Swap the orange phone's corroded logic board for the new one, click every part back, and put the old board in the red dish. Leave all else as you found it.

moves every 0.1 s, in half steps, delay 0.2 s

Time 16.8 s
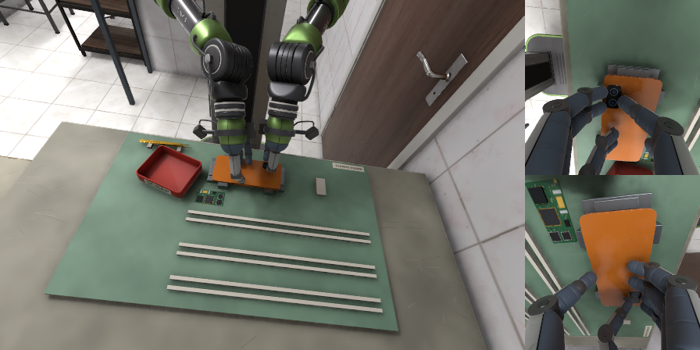C555 R501624338523597492508507599039t500471646i512527646m488527647e441549428 L519625345500600502492502400013t500515646i512486647m488486647e554548438

R498514502i500503502
Ri500504503
Ri500505503
Ri500505504 L500502502
Ri500506504
Lt500496500i500505500m500505500
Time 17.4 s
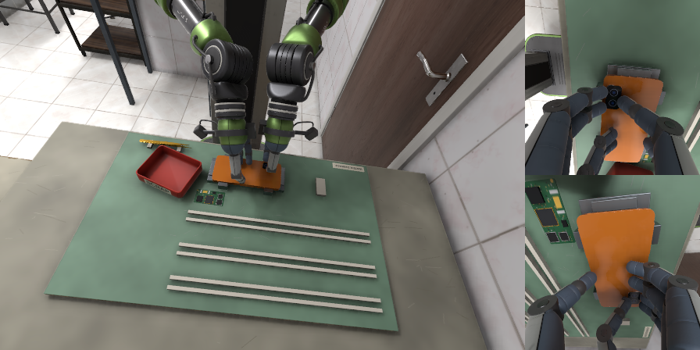C555 R502624339523597492508506599038t500471646i512525645m488527647e442549428 L519625345500600501492501400012t500515645i512486647m488486647e554549438

Ri500507504
Lt500495500i500505500m500505500
Ri500508504 Lt500495500i500505500m500505500
Lt500495500i500505500m500505500
Ri500509504 Lt500495500i500506500m500506500
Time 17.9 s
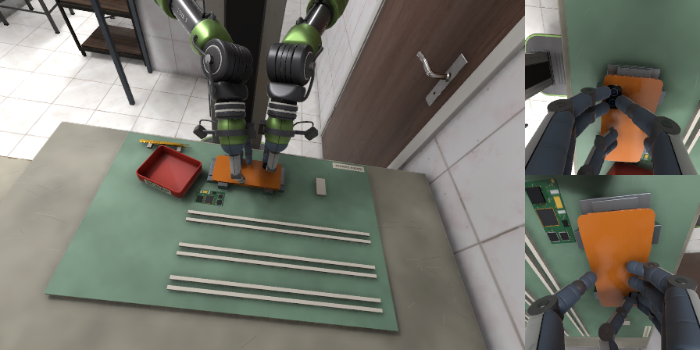C555 R502624338523597492508506599039t500471646i512526645m488527647e442549428 L518625345500600501492501400005t500512646i512490647m488490647e554549438

Lt500495498i500505498m500505498
Ri500510505 Lt500485492i500512494m500512494
Lt500476485i500519489m500519489
Ri500511504 Lt500474484i500521488m500521488
Li500521489m500521489
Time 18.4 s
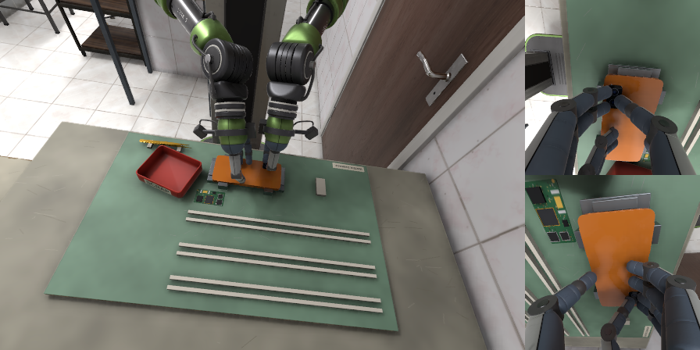C555 R502624338523597492508506599039t500471646i512526646m488527647e442549428 L518625345500600501492501400003t500511646i512491648m488491648e554549438

Ri500512504
hold
Ri500513503
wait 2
Ri500513503
Ri500514503 L500500500
L500496500
L500494500
Ri500514503 L500490500
L500484500
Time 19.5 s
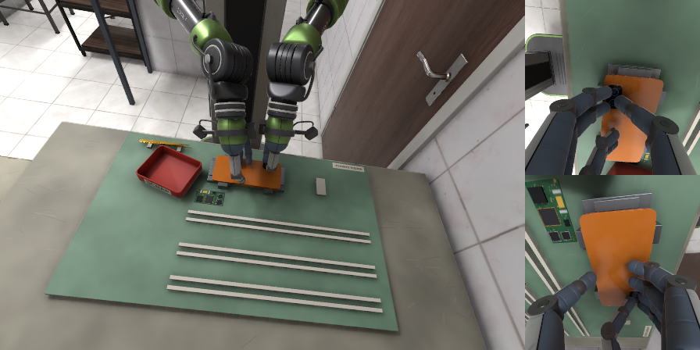C555 R502624338523597492508506599039t500471646i512527646m488527647e442549428 L518625345500600502492502400003t500511646i512490647m488490647e554549438

R497516507i500514503 L500474500
L500464502
L500464502
L500466500
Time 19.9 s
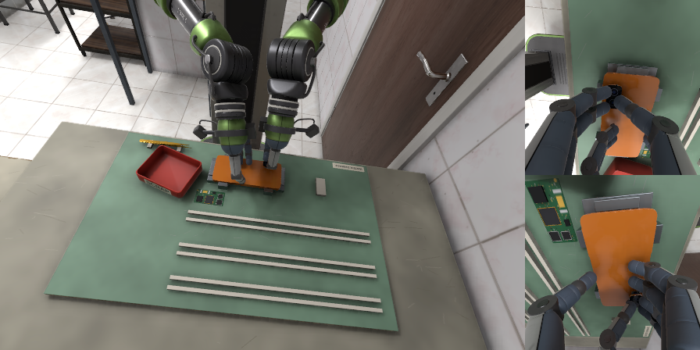C555 R502624338523597492508506600040t500471646i512528646m488527647e442549428 L518623345500600502492502400003t500511645i512490647m488490647e554548439

L500476500
L500486500
hold
hold
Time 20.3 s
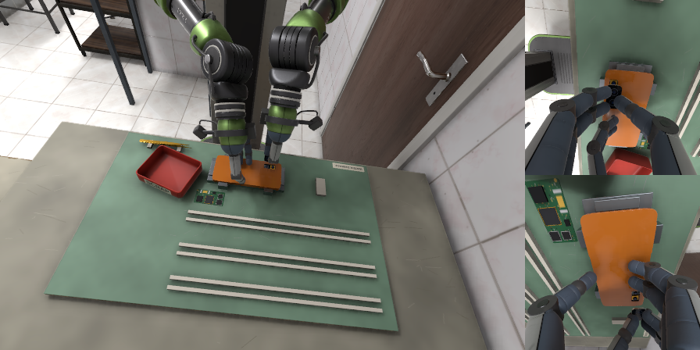C555 R502624338523597492508506599040t500471646i512528646m488527647e442549428 L518617345500600502492501400003t500511645i512490647m488490647e555548439

Ri500514504
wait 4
L500500498
hold
hold
Ri500515503
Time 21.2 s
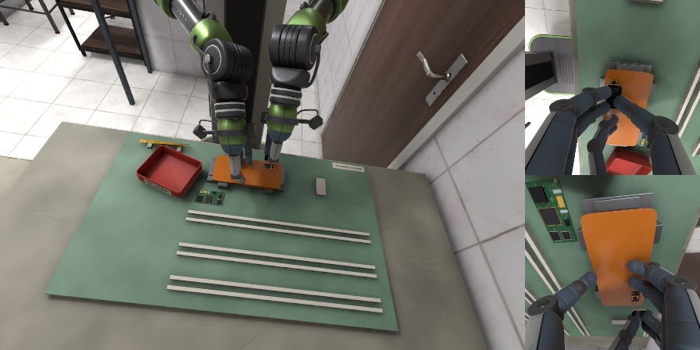C555 R502624338523597492508506599040t500471646i512528647m488527647e442549428 L518617345500600502492502400003t500511645i512490647m488490647e555548439

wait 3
R497506507 L509502504500498500500t500477487i500520490m500520490
R499494504 L520504508500494500500t500480490i500517492m500517492
R501478504 L538508515500488500500t500483491i500515493m500515493
R503464506 L555510520500482500500t500485493i500513494m500513494
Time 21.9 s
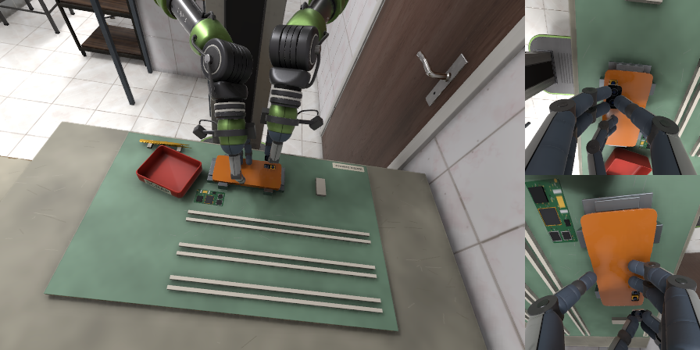C555 R501624338523597492508506599040t500471646i512528647m488527647e442549428 L519617345500600502492502400003t500511645i512490647m488490647e555548439

R510460510501502494500i500502500 L575514529500478498500t500486494i500512495m500512495
R516468517506502489500i500490498 L586520535500474498500t500487494i500511495m500511495
R521482525509502484500i500488497 L579528532500476498500t500488494i500510495m500510495
R524492528513500481500i500490498 L562534525500482500500t500488495
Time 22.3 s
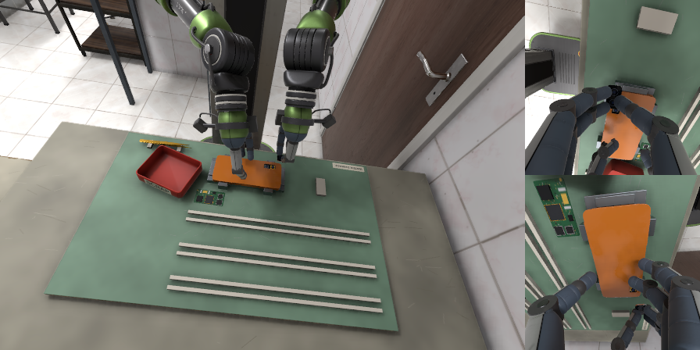C555 R502619339524597492509506599046t500471646i512540649m488527647e441550429 L528619348500600502502502400003t500511645i512490647m488490647e555548444

R526498530515500481500 L537542513500488500500t500489495
R528500529515500481500 L518544507i500509496m500509496
R528500531515502481500 L507538503
R529500533514502479500 L500528502
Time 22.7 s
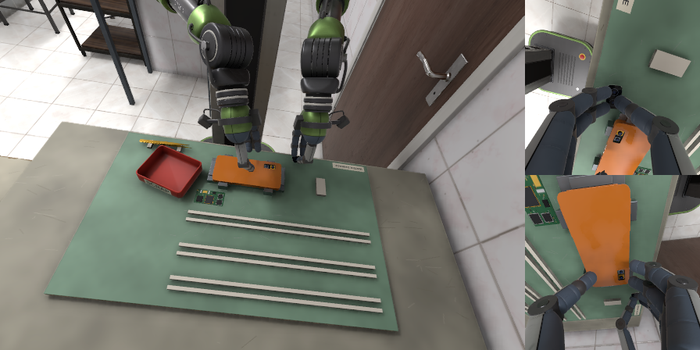C555 R507617343534594499509498600040t500471646i512529647m488527647e440550430 L538625352499600502512502401003t500511645i512490647m488490647e554546450

R529500533514500479500 L500518502
R529502533514500479500 L498512502
R524502528511500484500 L498508502
R519500523510500488500
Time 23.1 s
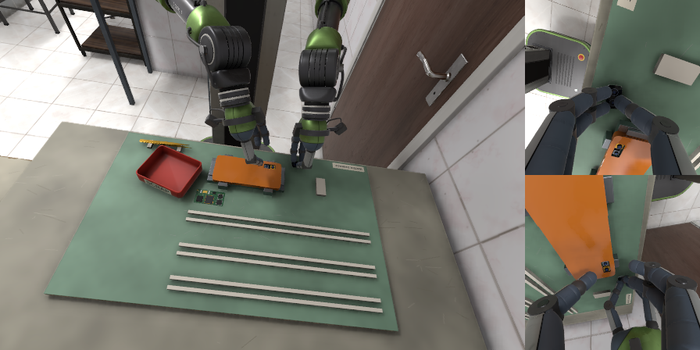C555 R512617348544589506509489599040t500471646i512529647m488527647e439550431 L539629352500600502513502401003t500511645i512490647m488490647e554547448

hold
R505500507503500495500 L500500502
R501500504
hold
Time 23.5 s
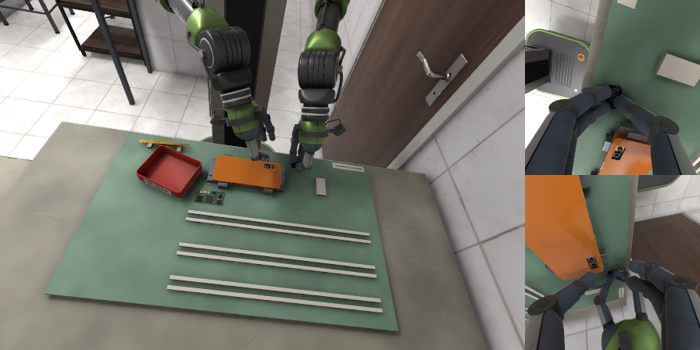C555 R515617352550586511508483598040t500471646i512529647m488527647e439550432 L538630352500600502513502401003t500511645i512490647m488490647e554547448

hold
hold
hold
L499498504
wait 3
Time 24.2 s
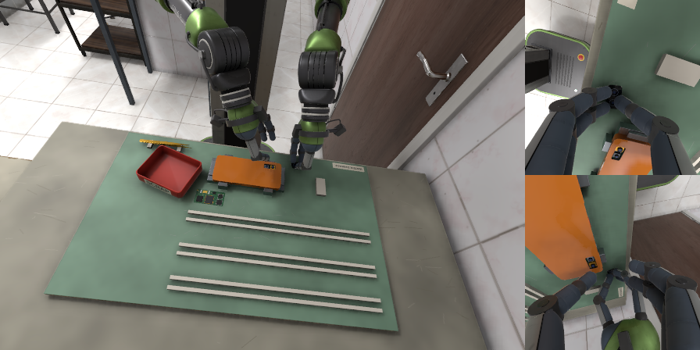C555 R515618352551585511508483598040t500471646i512529647m488527647e439550432 L539630352500600502513502401003t500511645i512490647m488490647e554547448

hold
Lt500490496i500508497m500508497
Lt500500499i500499499m500499499
Lt500518501i500482501m500482501
Lt500530500i500472500m500472500
L500496502t500530500i500471500m500471500
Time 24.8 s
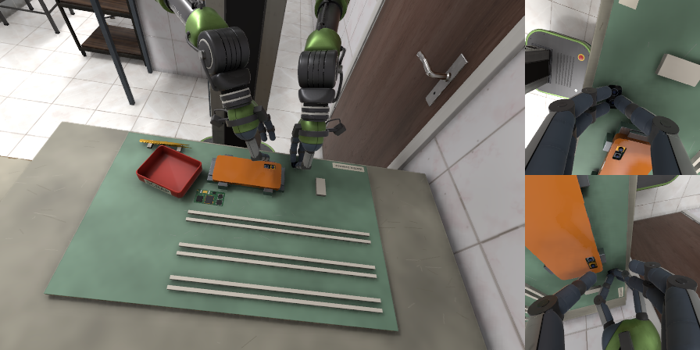C555 R515618352551585511508483598040t500471646i512529647m488527647e439550432 L538630352500600502513502401004t500511645i512490647m488490647e554547448

L500492502t500521499
L500480502t500509499
L498468500t500502500
L491456496500504500500
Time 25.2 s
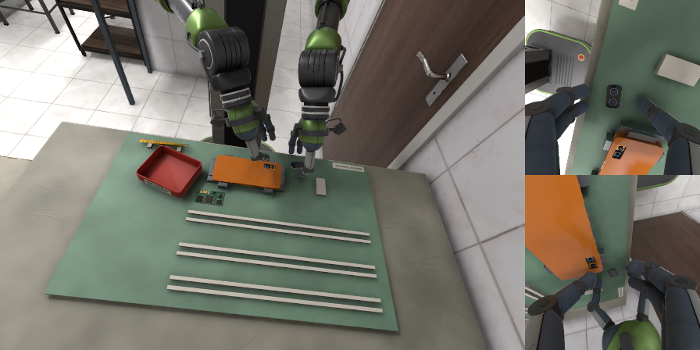C555 R515618352551585511508483598040t500471646i512529647m488527647e439550432 L539630352500600502513502401064t500542645i512461647m488461647e554547449

L482452489500506500500
L468458480500510500500
L456470470500514500500
L448480463500518500500
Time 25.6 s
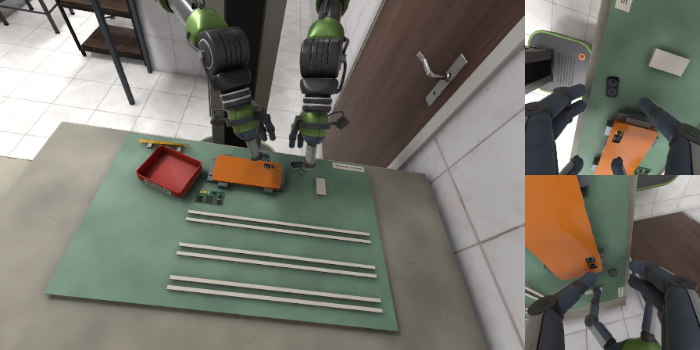C555 R515618352551585511508483598040t500471646i512529647m488527647e439550432 L537623351500600502511502401067t500543645i512459647m488459647e554546449

L444486462500520500500
L443486460500520500500
L446486461500518500500
L454488470500516500500
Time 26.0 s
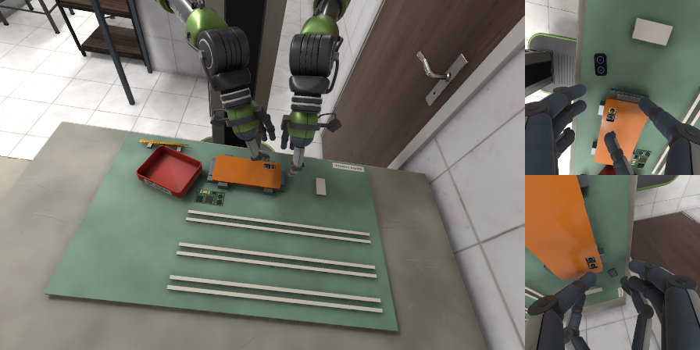C555 R515618352551585511508483598040t500471646i512529647m488527647e439550432 L529620345500600502501502400067t500543645i512459647m488459647e554548443

L463490477500512500500
L477492488
hold
hold
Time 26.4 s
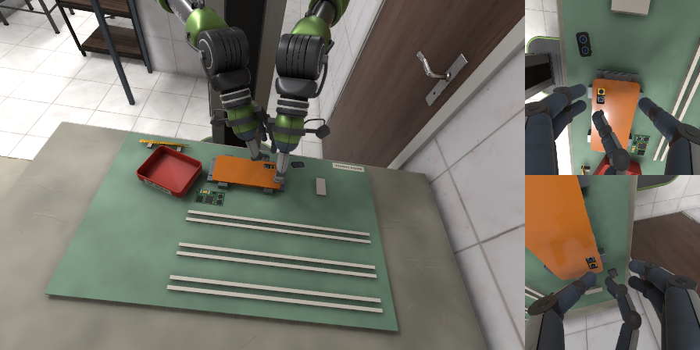C555 R515618352551585511508483598040t500471646i512529647m488527647e439550432 L521618339501600502492502400067t500543645i512459647m488459647e553549436

hold
R502506502 L500508500
R502516502 L500518500
R504526501 L500530500
R504532501 L500536500498500502500
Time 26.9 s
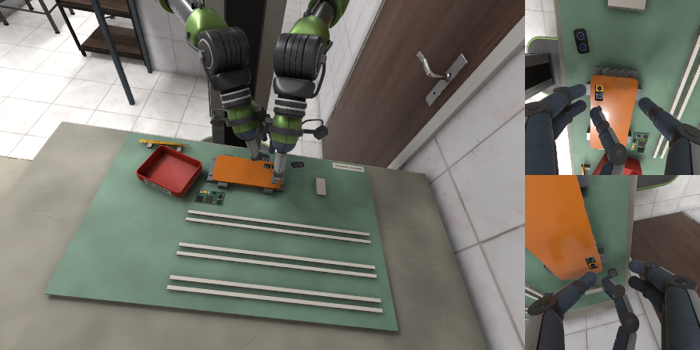C555 R515618352551585511508483598040t500471646i512529647m488527647e439550432 L521618339501600502492502400067t500543645i512459647m488459647e552549435

R504530501 L500532500
R503526504 L500524500
R503520504 L500516502
R501518506 L500512502
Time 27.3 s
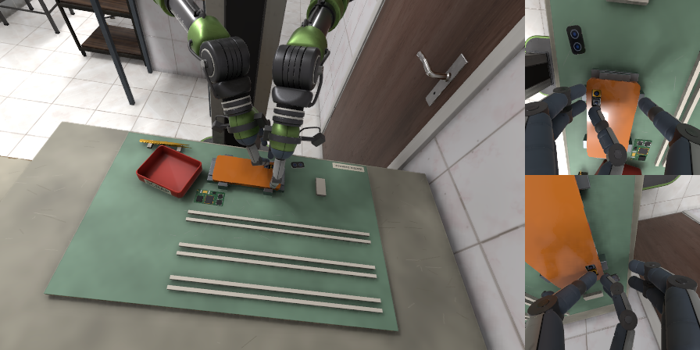C555 R516623352551585511508482598040t500471646i512529647m488527647e440550431 L521623339500600502492502400067t500543645i512459647m488459647e552549434

R500522508 L500508502
R500526508
R500526510t500497501
Rt500496502
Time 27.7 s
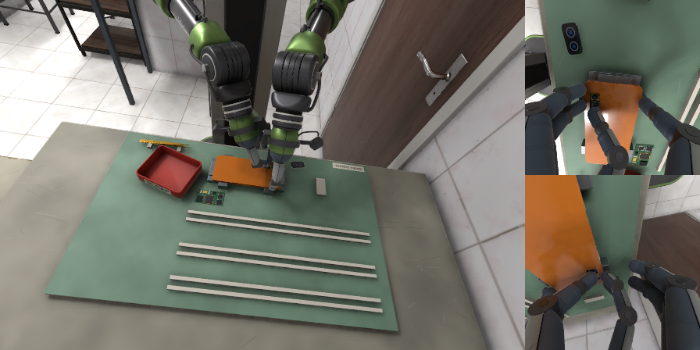C555 R516624351551585509508484598038t500473645i512529647m488527647e440549430 L521626339500600502492502400067t500543645i512459647m488459647e552549434

Rt500495503
Rt500494503
Rt500493503
Rt500492503
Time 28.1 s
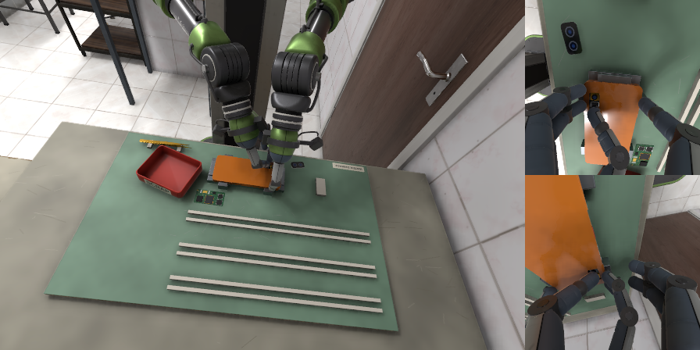C555 R516625351552585508509486599037t500475644i512529647m488527647e440549430 L521626339500600502492502400067t500543645i512459647m488459647e552549434

hold
Rt500491504
Rt500490504 L504500499
hold
Rt500489503
hold
Rt500489503
Rt500488503
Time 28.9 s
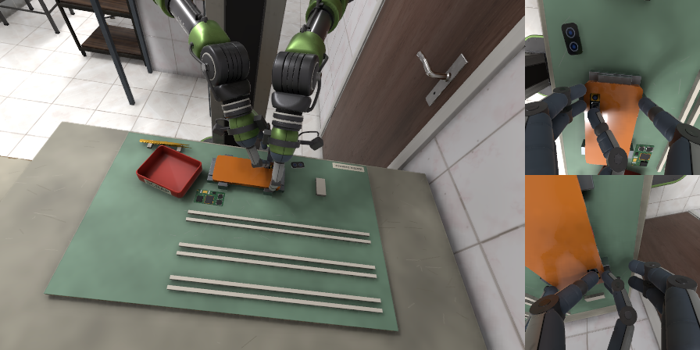C555 R516624351552585507509486599038t500473645i512529647m488527647e440549431 L521626339500600502492502400067t500543646i512459647m488459647e552549434

hold
Rt500487503 Lt500495500i500505500m500505500
hold
Rt500486503 Lt500495500i500505500m500505500
Lt500495500i500505500m500505500
L502502498t500495500i500500499m500500499
Rt500486502 Lt500499500i500501500m500501500
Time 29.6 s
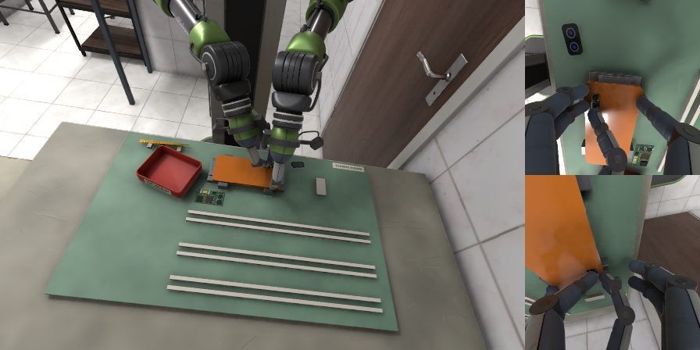C555 R516624352552585507509486599038t500473645i512529647m488527647e440549431 L521626339500600501492501400060t500539646i512462647m488462647e552549434

Rt500486502 Lt500485497i500512498m500512498
Lt500471491i500525495m500525495
Rt500486503 Lt500461484i500533491m500533491
hold
Rt500485503 Lt500462485i500532491
Lm500532491
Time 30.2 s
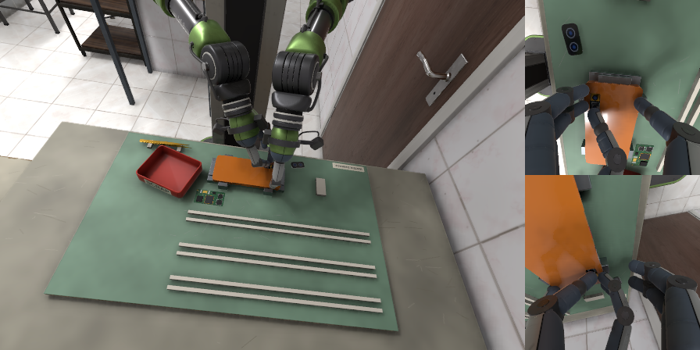C555 R516624352552585507509486599039t500472645i512529647m488527647e440550431 L521626339500600501492501400057t500536645i512462647m488462647e552549434

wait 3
Rt500484503
L502500500
L502498500
Rt500484502 L502494500
L502492498
L502490498
Rt500483503 L502486498
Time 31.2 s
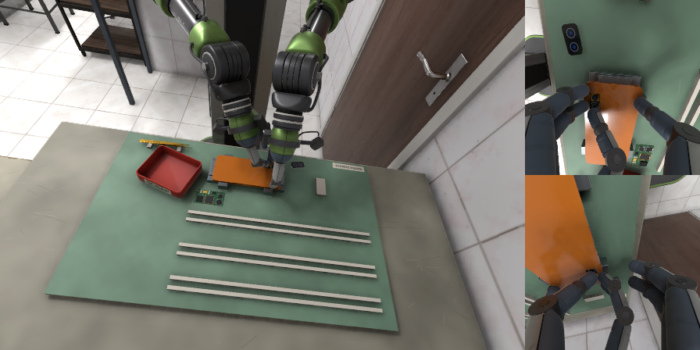C555 R516624352552585507509486599039t500472645i512529647m488527647e440550431 L521626339500600502492502400057t500536645i512462647m488462647e552549434

hold
Rt500482503 L500490500
hold
hold
